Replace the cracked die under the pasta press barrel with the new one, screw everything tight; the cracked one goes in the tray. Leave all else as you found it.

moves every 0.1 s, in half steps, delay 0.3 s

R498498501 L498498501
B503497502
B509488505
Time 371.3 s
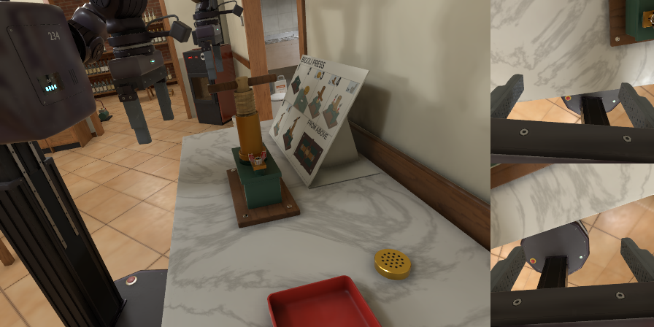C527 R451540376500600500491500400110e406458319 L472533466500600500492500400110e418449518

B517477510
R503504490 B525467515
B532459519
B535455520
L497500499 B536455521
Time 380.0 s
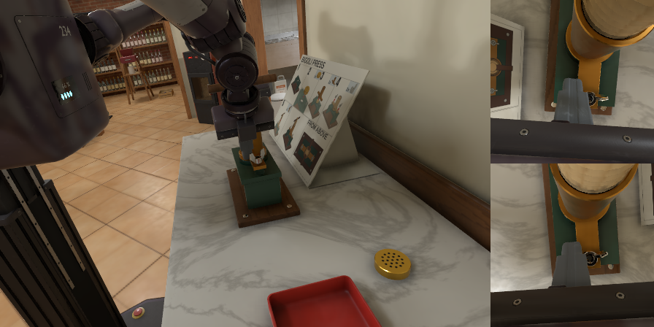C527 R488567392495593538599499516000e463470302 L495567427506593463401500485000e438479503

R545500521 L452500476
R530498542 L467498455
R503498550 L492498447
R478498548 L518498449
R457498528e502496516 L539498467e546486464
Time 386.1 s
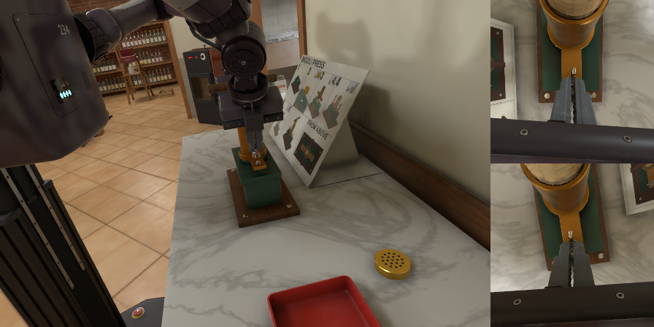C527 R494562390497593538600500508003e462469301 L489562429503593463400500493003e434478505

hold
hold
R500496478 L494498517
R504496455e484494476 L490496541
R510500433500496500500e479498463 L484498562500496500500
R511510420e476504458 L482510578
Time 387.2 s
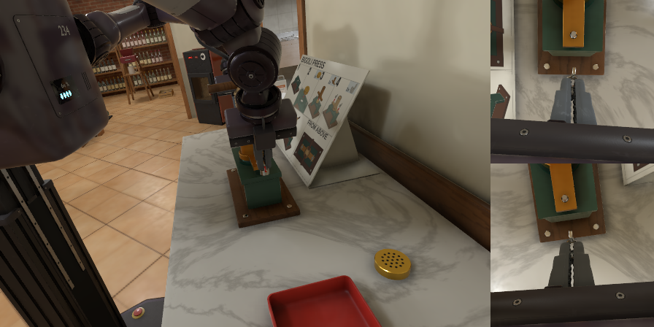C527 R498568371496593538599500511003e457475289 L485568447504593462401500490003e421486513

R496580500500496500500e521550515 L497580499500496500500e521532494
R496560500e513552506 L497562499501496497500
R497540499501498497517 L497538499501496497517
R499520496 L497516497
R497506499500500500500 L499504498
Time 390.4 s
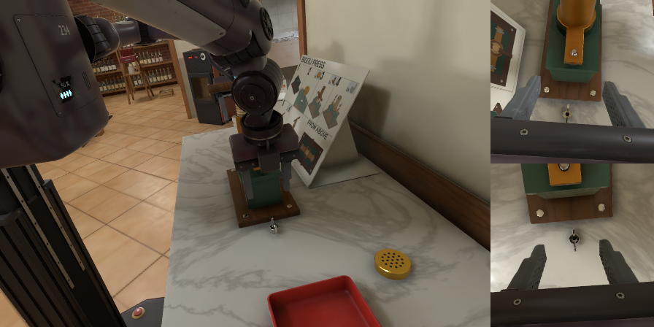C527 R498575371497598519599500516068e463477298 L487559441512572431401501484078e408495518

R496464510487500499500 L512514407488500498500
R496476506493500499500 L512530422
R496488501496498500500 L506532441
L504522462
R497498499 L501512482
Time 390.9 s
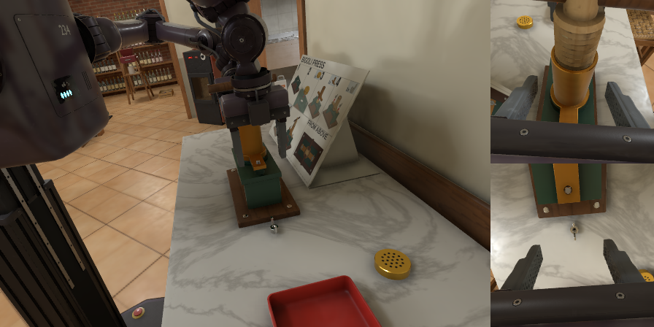C527 R497560376500600501599500515070e465466311 L491555412513553416401500485078e423495514

hold
hold
L497500497500500500460
L497500497500500500460
L497498499500500500460
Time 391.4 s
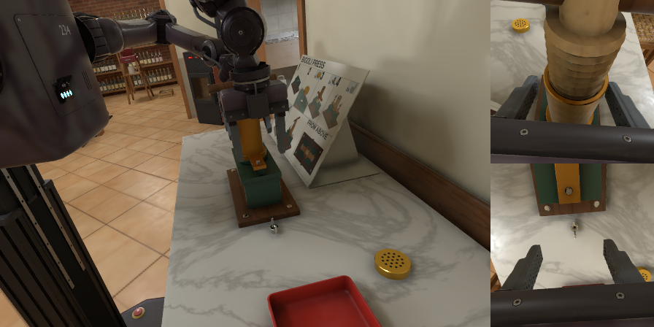C527 R497559376500600500599500516070e465465313 L492559406513553416401500484078e427496512

L497498499500500500460
L499498498500500500460
L499498498500500500490
L499498496500500500490
L499498496500500500490
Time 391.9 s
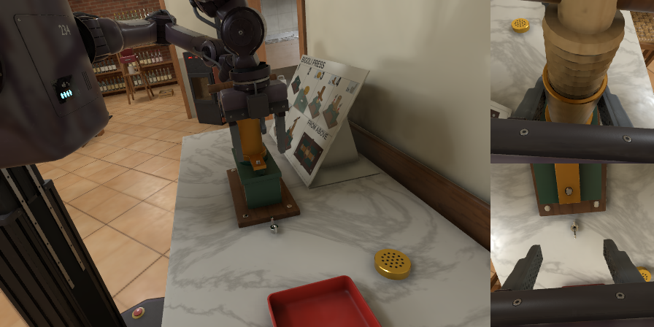C527 R497559376500600500599500516070e465465313 L492559406513553416401500485054e427497512

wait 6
R499500496
hold
hold
hold
L499484498
L499468498
L499450496
L496446500
L496464500
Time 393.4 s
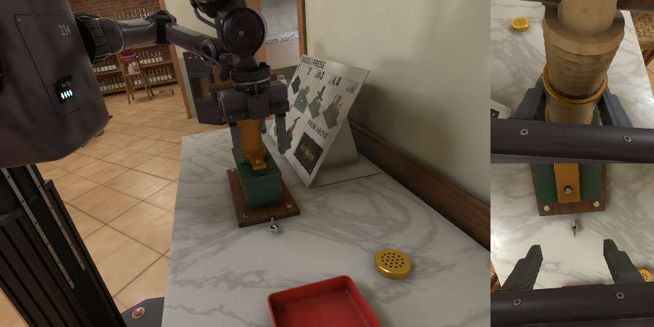C527 R497560376500600500599500516070e465465312 L492557406513553416401499484054e427496512

L497484499499500498500
hold
hold
L495494515
R496498500 L490494534
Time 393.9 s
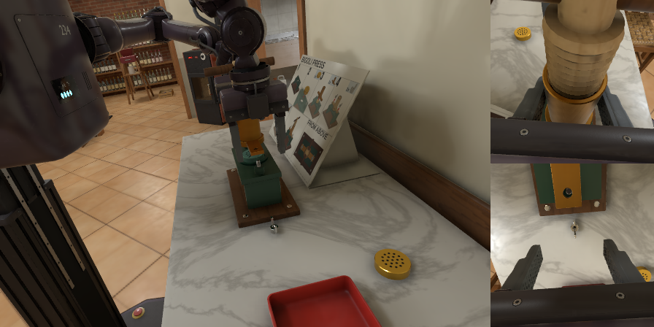C527 R497560376500600500599500516070e465465312 L492550406513553416401500484054e425495513

R493498516 L486494557
R490498534 L485494575
R488500555 L485494586
R486502572 L484496588
R484504582e511506575 L482496585
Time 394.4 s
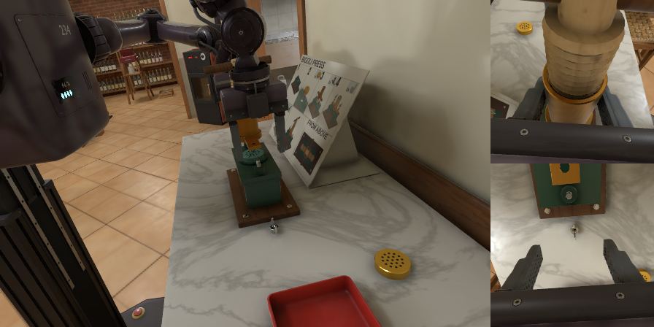C527 R496560380500600500599500516070e465466315 L490550418513553416401500484054e416495516

R482504585e506506579 L484494578
R483508580e505514578 L487494559
R485516569e504520569 L490494541
R489526543e502520549 L494496517
R495528519
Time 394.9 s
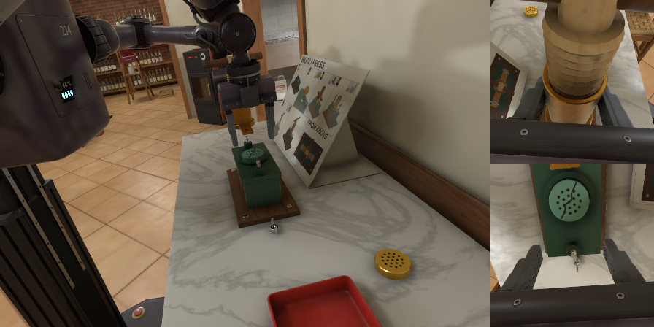C527 R492561403500600500599500516070e468468335 L487550440514553416401500484054e402497519

R497518503
L497492497
hold
hold
hold
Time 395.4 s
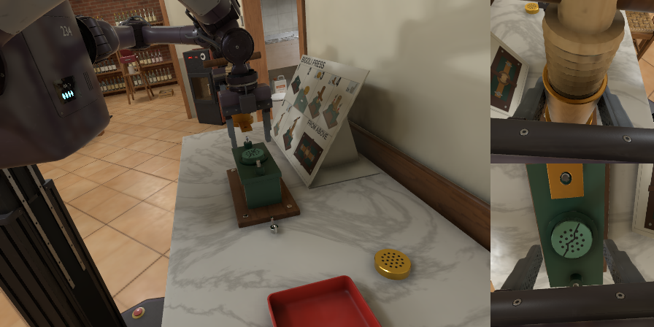C527 R492567409500600500599500516070e469471342 L486550442513553416401500485054e401498519

hold
R497508497
R497518497
R497526499
R497530499
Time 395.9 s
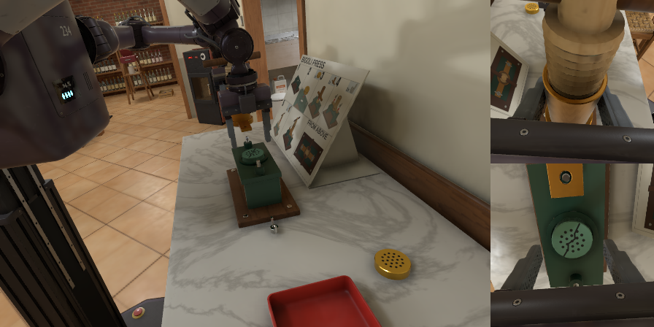C527 R491567409500600500599500516070e469472342 L486550443513553416401500484054e401498519

R497526499
R497520499
R497510497
hold
R497498497
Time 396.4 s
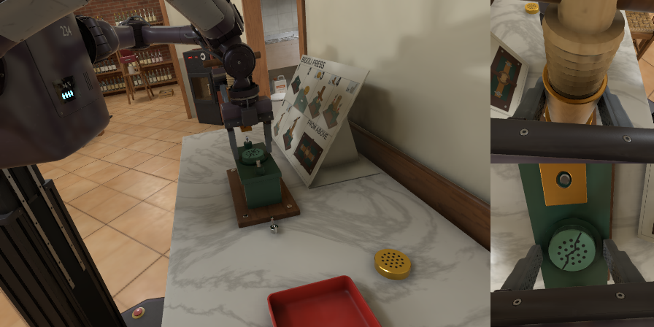C527 R491575410500600500599500516070e470476343 L486550443513553416401500485054e401498519

R497498497500500500460
R497498499500500500460
R497498499502500499460
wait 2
R499498496500500500460
R499498496500500500490
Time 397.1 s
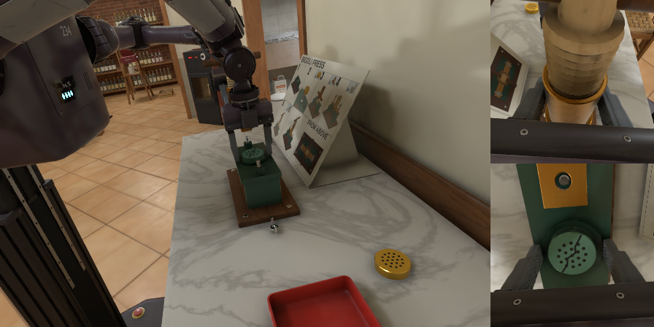C527 R491575410500600500599500516063e470476343 L486550443513553416401500484054e401498519

R499498496500502500490
R499498496500502500490
hold
R497498497
hold
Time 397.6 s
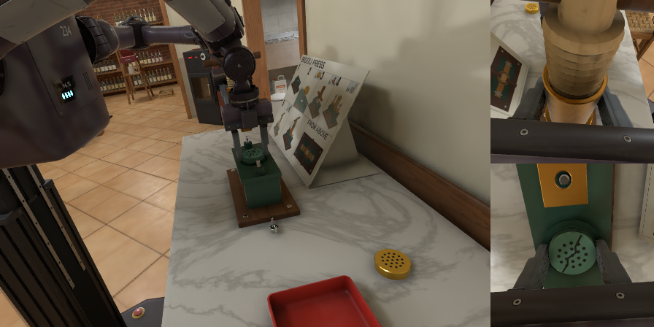C527 R491575409500600501599500516052e470476343 L486550443513553416401500484054e401498519

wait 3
R495498498
hold
hold
R497476497
R497454493
R504444468
R508444441e493464451
R515464414e493472434
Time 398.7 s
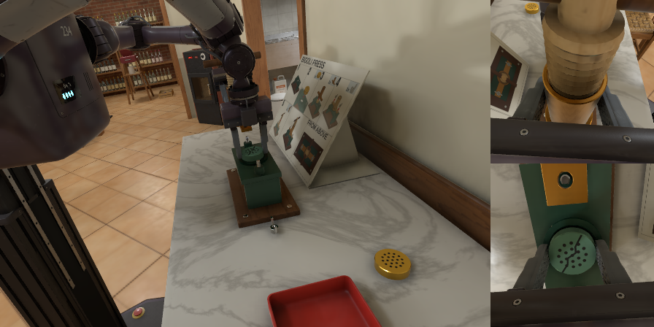C527 R491571409500600500599500516052e470474341 L486550443513553416401500485054e401498519

R518488400e493486425
R518500396
R519502397
R518510400
R518516400e485506437
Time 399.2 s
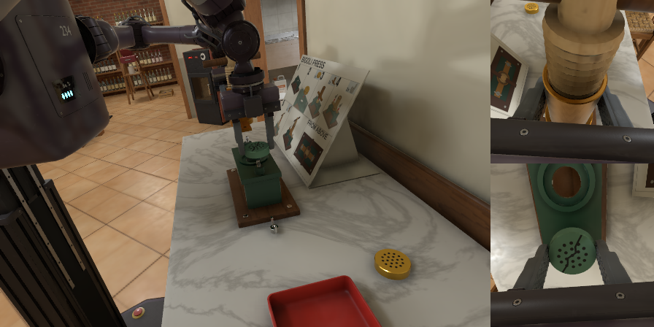C527 R496564386500600501599500516052e467468321 L486550443513553416401500485054e401498519

R518520400e482504440
R518522400e481510443
R518528400499500498500e481514447
R519532402e483528447
R517532404e485540448
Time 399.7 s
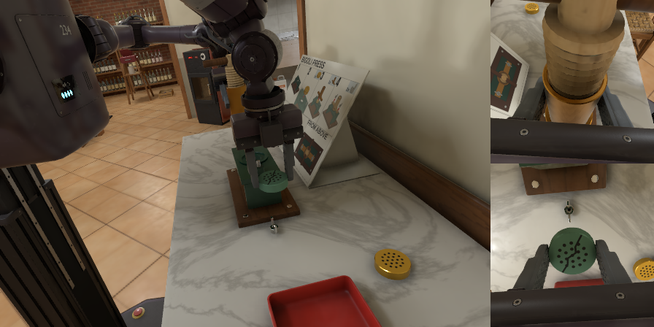C527 R501569359499600501599500516052e462470301 L486550443513553416401500484054e401497519

R517532403e482540449
R517532403e482542456
R517534403
R518532406e482536466
R516530412
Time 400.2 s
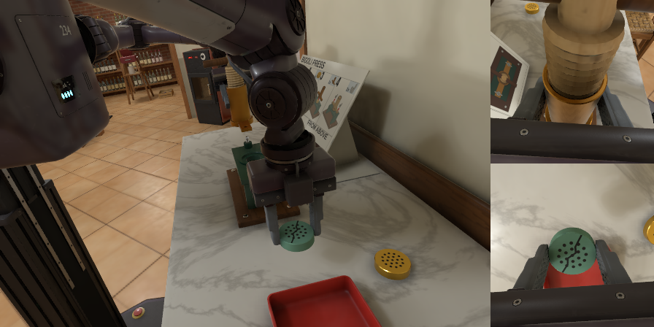C527 R507579332500600500599500516052e456479286 L486550443513553416401500484054e401498519

R511524426
R508514449
R502504473
hold
hold
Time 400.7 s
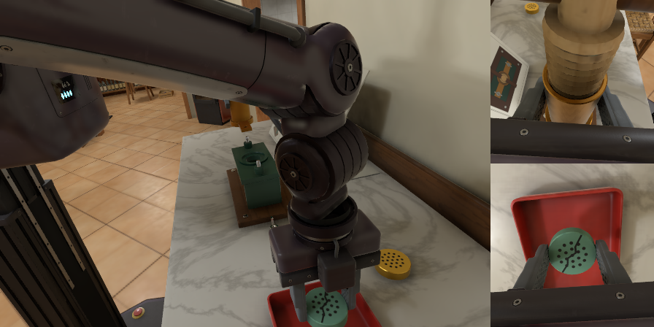C527 R511587311500600501599500516052e451486278 L486550442513553416401500484054e401497519

R498496501
R498500501
R497510499
R497520499
R497530499e511532506
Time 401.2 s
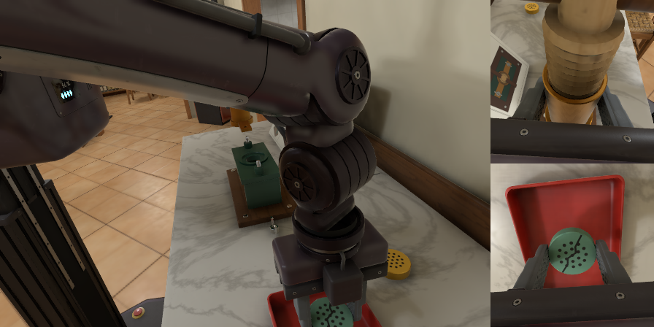C527 R511588310500600500599500516052e451486278 L486550443513553416401500484054e401497519

R497536499e511534506
R497532497
R498522501499500498518
R497510499
R497500499
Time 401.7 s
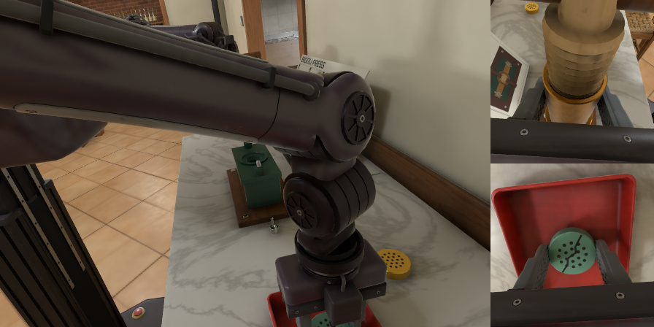C527 R512597310500600500599500516052e453492279 L486550443513553416401500485054e401497519

hold
hold
hold
hold
hold
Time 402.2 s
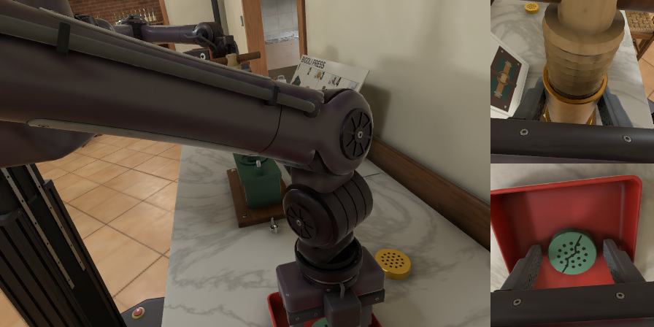C527 R512598310500600500599500516070e453493279 L486550443513553416401500484054e401497519

R497478499
R500458500
R513448512
R528450527
R548470545
R564494558
R571506564e565510597
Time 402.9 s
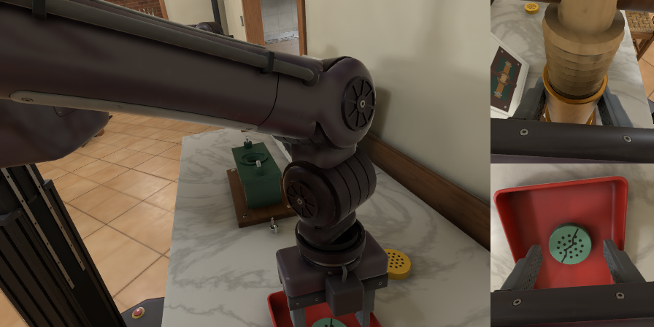C527 R514589312501600500599499516070e454489281 L486550442513553416401500485054e401497519

R573504563
R570502560
R563502554
R550502544
R534500531
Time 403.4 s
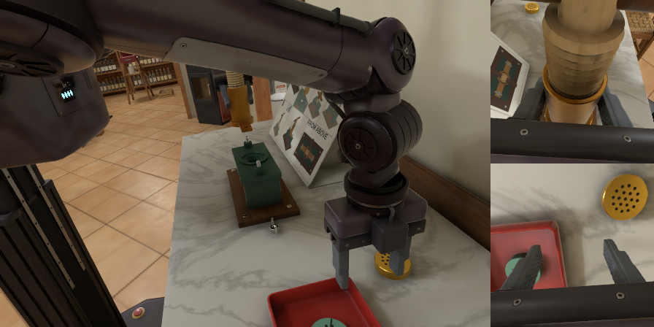C527 R533588328500600500599500516070e469492305 L487550443513553416401500484054e401497519

R516500513
hold
hold
hold
hold
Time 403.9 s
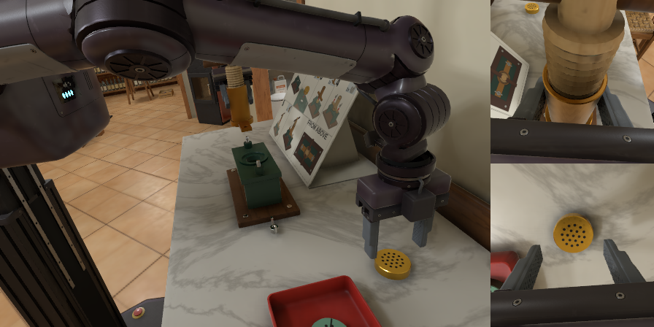C527 R544589338500600500599500516070e474496321 L486550443513553416401500484054e401497519

R496498500
hold
R494498500
R493498499
hold
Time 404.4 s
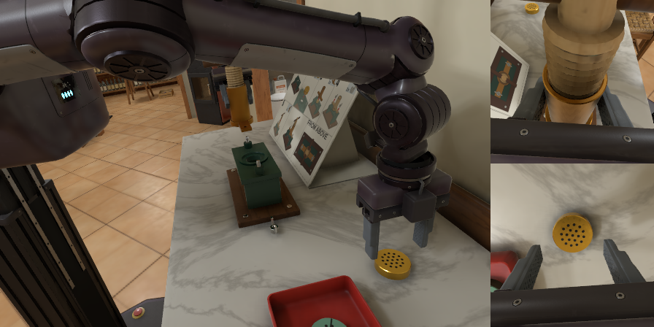C527 R544589338500600500599500516070e474496320 L486550443513553416401500484054e401497519

hold
hold
R497518503
R497536508
R496544506
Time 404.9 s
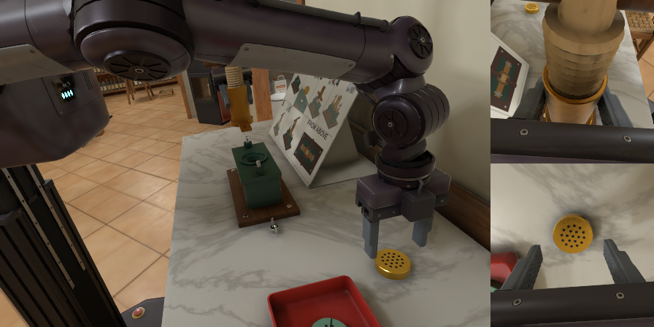C527 R544589338500600500599500516070e474496320 L486550443513553416401500485054e401497519

R496540500
R494524496
hold
hold
R493498499500500500460
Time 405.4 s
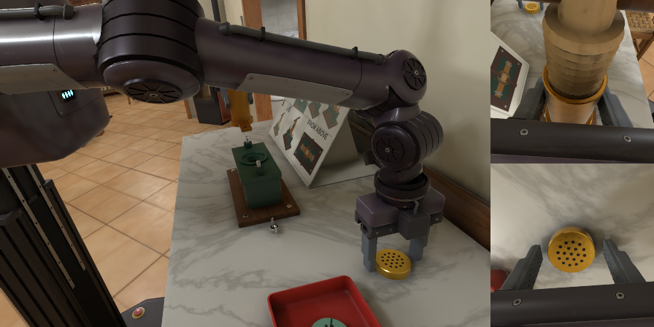C527 R544599339500600500599500516070e474503325 L486550443513553416401500485054e401497519

R495498498500500500460
R495498498500498500460
hold
hold
R493498499502500499460
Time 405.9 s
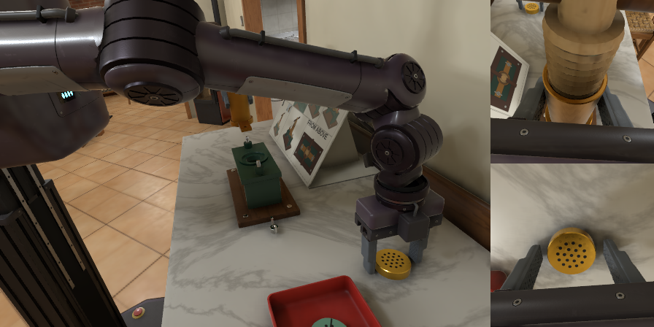C527 R544599339500600500599500516070e474503325 L486550443513553416401500484054e401497519

R495498498502502499490
R495498498500500500490
R493498499500500500490
hold
hold
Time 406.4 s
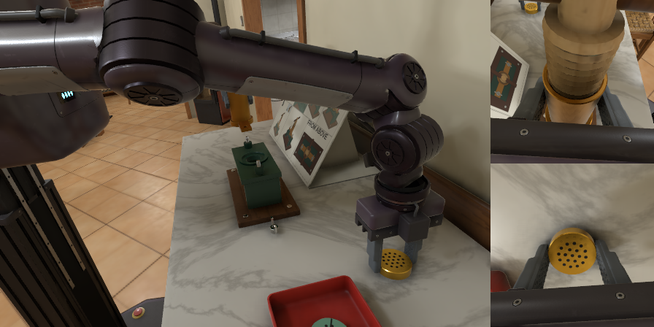C527 R544599339500600500599500516052e474503326 L486550443513553416401500485054e401497519

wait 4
R494498496
hold
R493498494
hold
hold
hold
R493476499
